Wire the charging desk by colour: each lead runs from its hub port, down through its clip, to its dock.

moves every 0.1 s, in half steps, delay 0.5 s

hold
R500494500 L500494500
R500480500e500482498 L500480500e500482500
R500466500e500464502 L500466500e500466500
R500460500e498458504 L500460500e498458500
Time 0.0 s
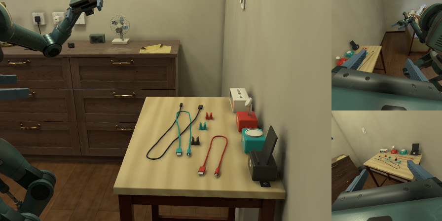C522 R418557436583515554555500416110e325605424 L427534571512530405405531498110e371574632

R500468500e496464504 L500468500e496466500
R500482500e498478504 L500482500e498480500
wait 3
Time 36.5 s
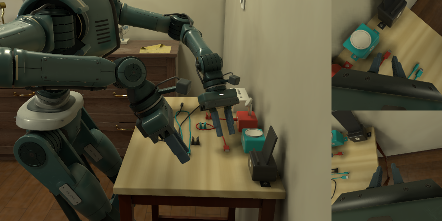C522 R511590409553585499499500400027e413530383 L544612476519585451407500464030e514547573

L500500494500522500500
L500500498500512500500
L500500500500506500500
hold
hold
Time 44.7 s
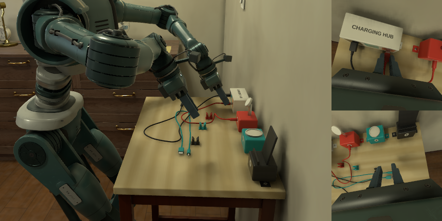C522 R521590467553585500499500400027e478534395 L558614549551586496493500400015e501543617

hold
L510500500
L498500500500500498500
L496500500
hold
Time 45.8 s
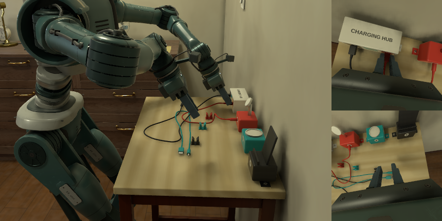C522 R522590467553585500499500400027e478534394 L559614549551586496493500400015e502544616

R498516498500534502500 L484468503e497476512
R498514498500536500500e529508529 L468448507
R498514500502536500500e525510527 L450436512
R496514498502534502500 L433442523500504500500
R496516498502534502500 L419456536500506500500
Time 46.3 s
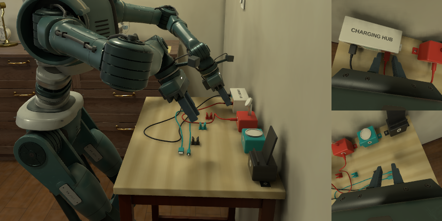C522 R521593467550586487471502404027e486538401 L558613549551586497493500400030e502543617

R498514500502534502500 L420464542500506498500
R498516500502536502500 L424468541500506498500
R496516498502536502500e517502525 L434472537500506500500
R496514500502534502500e519490525 L445476532500506500500
R496514500500534502500 L469484521
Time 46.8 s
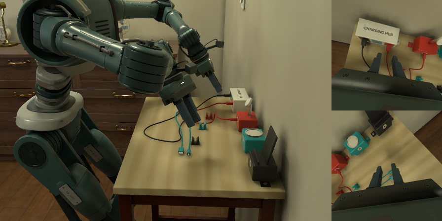C522 R520598466541587473441502419027e492542408 L545599553551586495491500400030e494536627

R496516500502534502500 L490492510500502500500
R496516500502534502500 L502498504
R496516500502534502500
R496516502502536502500
R496516502502536500500
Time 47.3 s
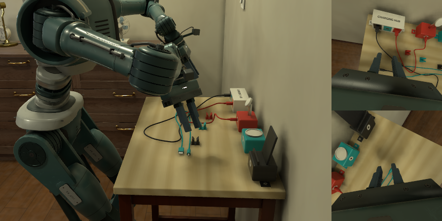C522 R520602466529588462418503443027e496544414 L527591563552585492486500401030e479533639

R496514500502534500500e507500512
R496514500502534502500e511488512
R496514502502532502500e506498510
R496514502502530502500e502510510
R498510502502522500500
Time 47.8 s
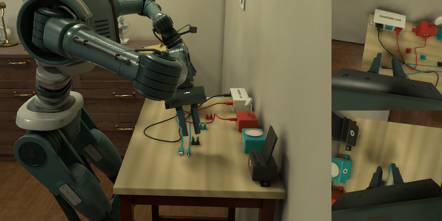C522 R518606466513589457403501474027e497549418 L527590564552585492485500401030e478532640

R498504502500512500500
R498502500500506500500
R498502500500504500500
R500504500500504500500e496512500
R500502500500506502500e494518500
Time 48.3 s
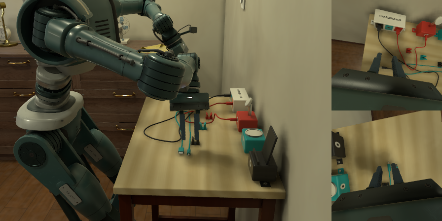C522 R517610467498590457400500505027e499549420 L527590564552585492486500401030e478533640

Re496512500
hold
R500500500
hold
R500502498
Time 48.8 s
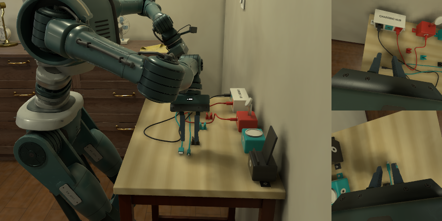C522 R517611467496590457401500511027e498552420 L527590564552585492486500401030e478532640

R497512486
R495524472
R495532468
R495536474
R497532484
R500526496
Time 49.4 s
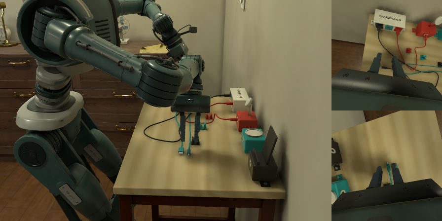C522 R517612466495590457401500512027e497553419 L527590564552585492486500401030e478532640

R500514500
hold
R500510502502500500500
hold
R500508502
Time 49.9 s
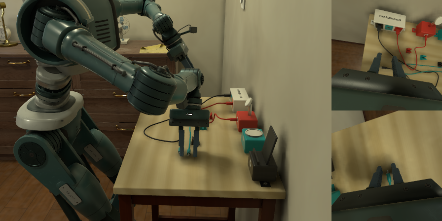C522 R516620460495590457401500512026e494555415 L527590564552585492486500401030e478532640

R500504510
R503500518
R503500530
R503500530
R503502524
R503504520
hold
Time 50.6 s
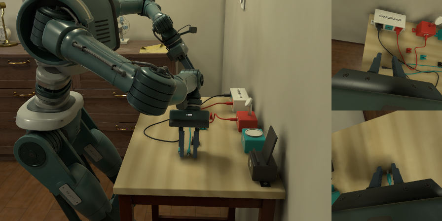C522 R516620460495590456401500512026e494555416 L527591564552585492486500401030e478533640

hold
hold
hold
R500504506502500500474
R500502504
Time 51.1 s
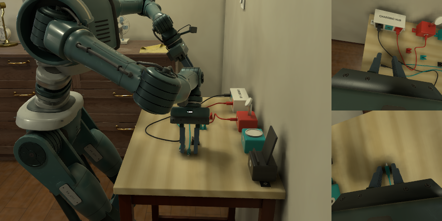C522 R517620466495590456401500512026e497557421 L527590564552585492486500401030e478532640

hold
hold
hold
hold
hold
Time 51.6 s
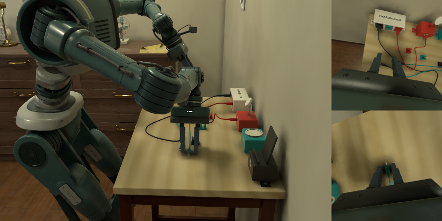C522 R517620467495590456401500512026e497557421 L527590564552585492486500401030e478532640

R508478502500488500500
R516456503498476500500
R520456503498470500500
R520468503498466500500
R520478503498464500500
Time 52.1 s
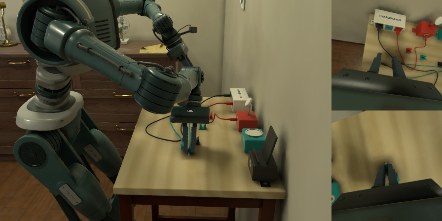C522 R517620467495590457401500512010e497557421 L527590564552585492486500401030e478532640

R520486503498462500500
R520494503500462500500
R518498503500464500500
R518498503500464500500
R518498503500462500500
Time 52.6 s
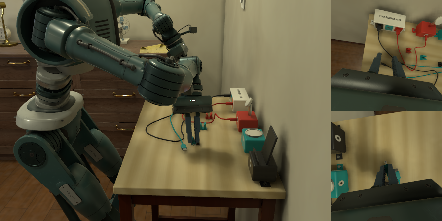C522 R521611468506590456401500487010e499550421 L527590564552585492486500401030e478532640

R516498503500462500500e497480488
R516498505500464500500
R518498505502464500500
R516500505502464500500
R516498505500462500500
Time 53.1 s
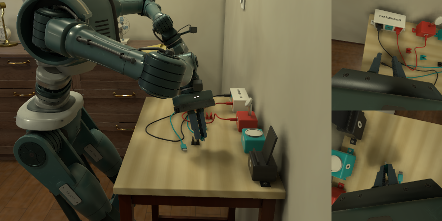C522 R527609469521589460412500452009e499547419 L527590564552585492486500401030e478532640

R516498505500462500500
R518500505500464500500
R520502507500464500500
R522504509500462500500
R524506509500462502500
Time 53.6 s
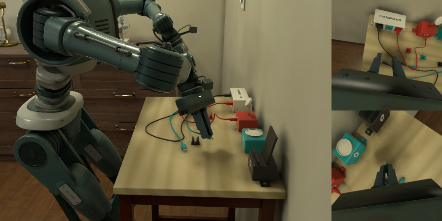C522 R531609470534589471434500425010e497543415 L527590564552585492486500401030e478532640

R533510513500464500500e500490498
R537516514500466500500
R537518516500470500500
R533518515502476500500
R520512509
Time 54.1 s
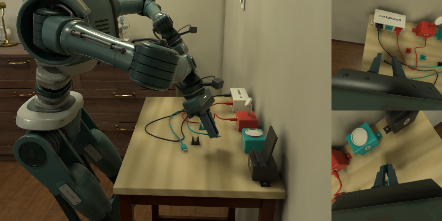C522 R537609472542589484465500406010e495540411 L527590564552585492486500401030e478532640

R506504504500496500500
hold
R500498498
hold
R508500500
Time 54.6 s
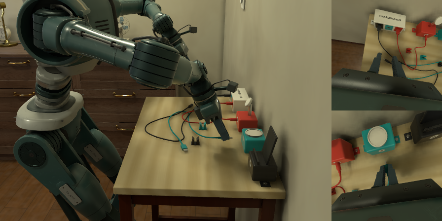C522 R546614476545589497492500400010e496540412 L527590564552585492486500401030e478533640

R522500499
R528498499
R526498497
R522500497
R520500499
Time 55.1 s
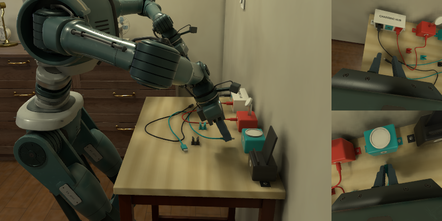C522 R547614476545589497493500400010e496540413 L527590564552585492486500401030e478533640

R522498499500500498500
R526498499500500496500
R528498499
hold
hold
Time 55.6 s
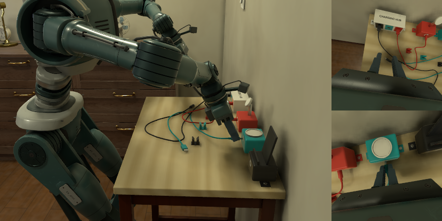C522 R553614476544590497493500400010e497540414 L527590564552585492486500401030e478533640

hold
hold
R506498500
R496500500500500498500e498496496
R494500500e500492498
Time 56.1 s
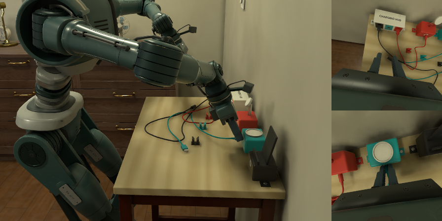C522 R555614476544590497492500400010e498540415 L527590564553585492486500401030e478533640

hold
hold
hold
R496500500500500502516 L494506462502514500500
L489512424502528500500e558502461
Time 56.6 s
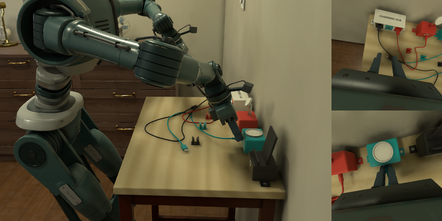C522 R555614476544590496492500400010e498540415 L527590564552585492486500401030e478532640

L488516406500534502500e568502449
R496498500 L488516400500536502500
R494486500 L485518399500536500500
R488468499 L485516399500536500500
R474448493 L483516399500538500500e557506429
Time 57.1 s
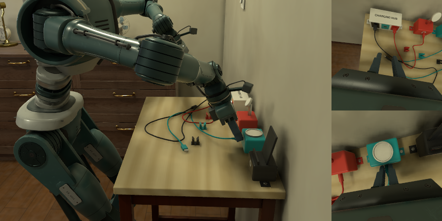C522 R555614476544590497492500400016e498540415 L526591558552585489478500402030e480533638

R461436482500498498500 L484516401500538502500
R452448456500494498500 L486516401500536502500
R449468432500492498500 L484516401500536500500
R450480420500490498500 L484516401500536500500e535508420
R448482418502490498500 L484516403500536500500e530500419
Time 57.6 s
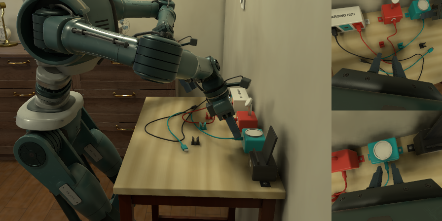C522 R551607475544590497492500400026e496536412 L522597528543586471444501417030e502536618

R448482418502490498500 L486516403500536500500
R450482418500490498500 L484520403500536502500
R450484418500490498500 L484530409500536502500
R450484418500492498500 L486536421500532500500
R452482420500492498500 L489536442500524500500
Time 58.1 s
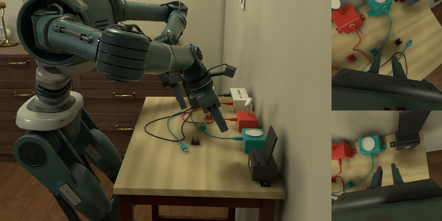C522 R538597457547588501500500400026e477531393 L518601500530586459419501441030e513538595

R457484426500492498500 L492530462500516500500e500508464
R468488447500492498500 L497516482498508500500
R481492467
R489496480
R493498488500500500500
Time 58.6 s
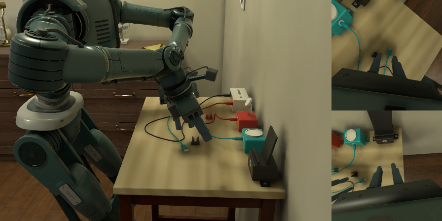C522 R524592435549587505509500400026e444531381 L514610478516587453405500469030e515543575

R498500494 L500500500
hold
hold
hold
L500522500
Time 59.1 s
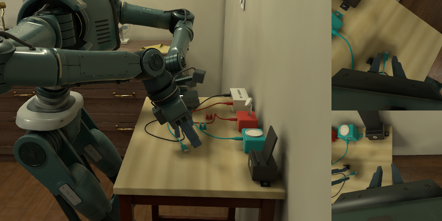C522 R518590426550586507513500401026e429531381 L514612475514587452404500472030e515543573

L502542498
L502542498
L500532498
L498518500
hold
hold
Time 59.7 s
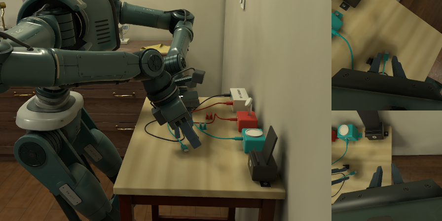C522 R518590425550586507513500401026e429531381 L514614475514587452404500472030e515544573

L500504500
L500508500
hold
hold
L500504500502498502470
L500502500
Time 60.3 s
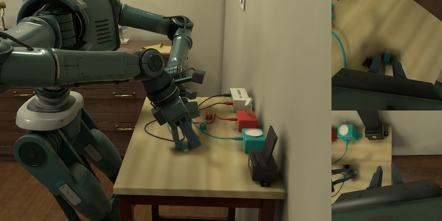C522 R518590425550586507513500401026e429531381 L514621475514586452404500472030e514549572

L498500500
L496500498
hold
hold
hold
hold
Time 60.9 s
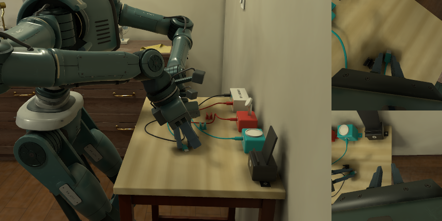C522 R518590425550586507513500401026e429531381 L515621475515587453404501471018e514549572

R500500500500500500494 L496474504
L493444512498500498500
L489428529e510450536
L488424547
L489430567
L490438583
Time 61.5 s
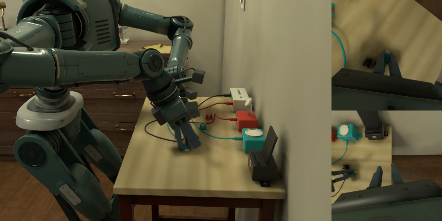C522 R518590425550586507513500401022e429531381 L514618475514587452404500471015e514548573

L490446591
R500500506500498500500 L492450594e472458599
R500502534500496500500 L494456596e461460604
R501504566500492500500 L496462600500498502500e449464604
R502504586498490502500 L501472604500496502500
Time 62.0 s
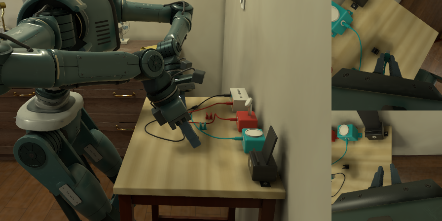C522 R518590425550586507513500401020e429531381 L511599490515586451404501471015e515535589

R500504594498490502500 L505482606500496500500
R500502596500490502500 L507492608500494500500
R502502598500490502500 L509496608500492500500
R502504596500488500500e610494533 L511502606502492500500
R502504596500488500500e608492541 L511504608502492500500
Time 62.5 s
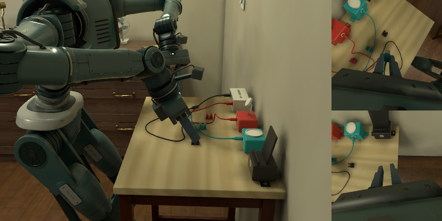C522 R518590438549587509518500402020e439530381 L509587517515586451405500470015e502526618

R502502594500490502500e604498551 L509508608500488500500
R500502598500490502500e605502563 L507510608500482500500
R500504598500488502500e597502574 L503514606500478500500
R502504594500488502500e585502576 L501520608500474500500
R502502580500490500500 L497524606502468500500
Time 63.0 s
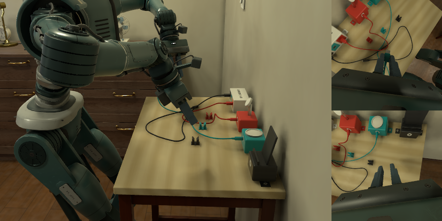C522 R519592465547587513528500404020e468529388 L512587547519586453407500463015e474527642

R501502562500492500500 L495526602502464502500
R502502538 L492526596500464500500e408510494
R501500520 L492524588500466500500e418512492
R501500512500498500500 L495518568500474500500
R500500510 L496512540502484500500
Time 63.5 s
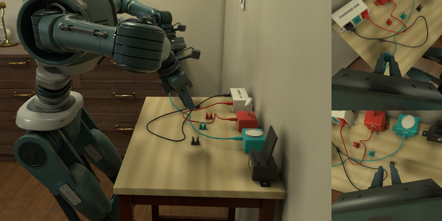C522 R519592490544588518538500407020e493530407 L512591577529586458418500443015e441531650

R500500506 L499506520502492500500
hold
hold
hold
R495508528
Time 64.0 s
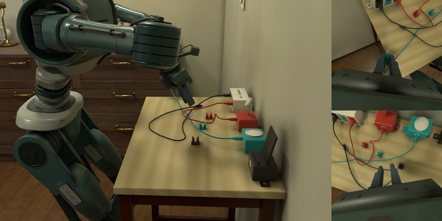C522 R520593497543588518540500408020e497531413 L510597597539586467436500423015e423533648

R491516558e539510564
R487520579500502500500
R486522589
R484522593500502500500
R482524593500502502500
R484526593500502502500e516524601
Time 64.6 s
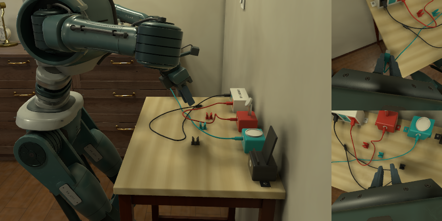C522 R519594502543588519540500408020e502532420 L510597598539586468437500423015e422534648

R486528587500502500500e508520596
R485534579
R487540569
R490534550
R493526532
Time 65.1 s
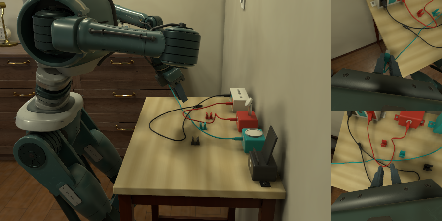C522 R515600524542589518538500408020e510539443 L510597598539586468437500423015e422534648

R499514516
hold
hold
hold
R498522502500496500500
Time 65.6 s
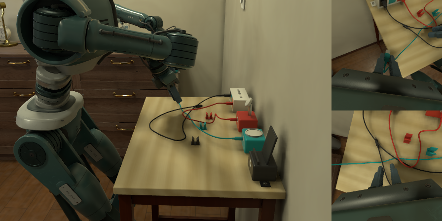C522 R511610545542589517537500407020e509547466 L510597598539586468437500423015e423533648

R498542504500494500500
R498542504
R500532502500498500500
R500518500
hold
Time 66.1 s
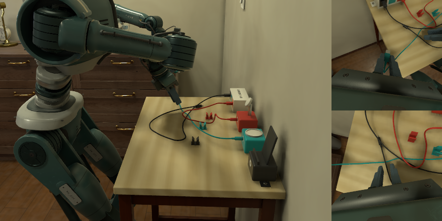C522 R511613546542589517538500408020e509548467 L510597598539586468437500423015e423533648

hold
R500500500500500500480
hold
hold
hold
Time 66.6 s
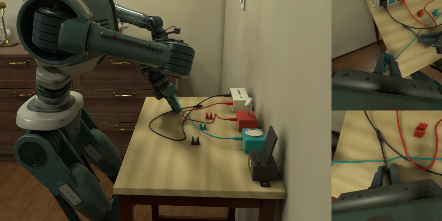C522 R511620547542589518540500409020e508552467 L510597598539586468437500423015e423533648

hold
hold
R482496491
R461488480
R457474468500504500500e505490484
R462458456500508500500e509480476
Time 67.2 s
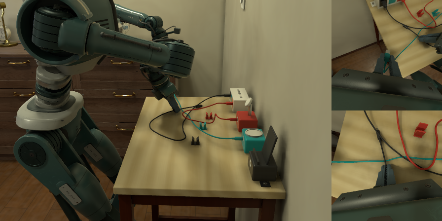C522 R511620547542589518540500409003e508552467 L510597598539586468437500423015e423533648

R477442443500514500500e510470464
R493432432500520500500
R500438418498524500500
R504452406498526500500
R505472398500530500500
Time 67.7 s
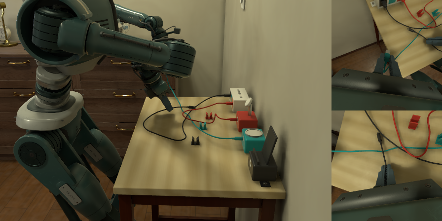C522 R503614540542589517538500407003e509550463 L510597598539586468437500423015e423533648

R509488393500532500500
R509498395498532502500e480492413
R511502395498532502500e474486409
R513504395500532500500
R515510395500532500500
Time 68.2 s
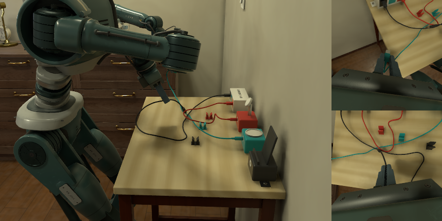C522 R502600516545589508516500401003e509543445 L510597598539586468436500423015e423533648

R517518397498534500500
R522526399498536500500
R522534405500534500500e441500429
R518542417500532500500e450502446
R508550446500522500500e467516473
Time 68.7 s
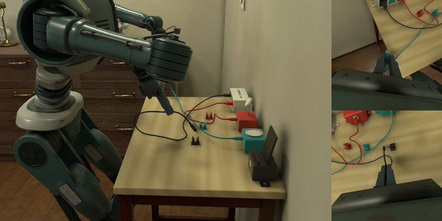C522 R505600487545589494486501401003e500541419 L510597598539586468436500423015e423533648

R495556474500512500500e484526491
R488550495
R488536505
R492520504
hold
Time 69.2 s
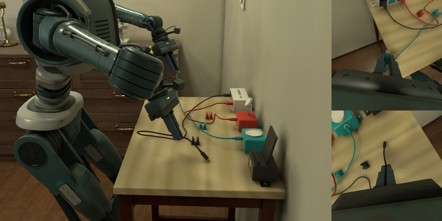C522 R510609465541589481458500409003e487542403 L510597598539586468437500423015e423533648

hold
hold
hold
hold
hold
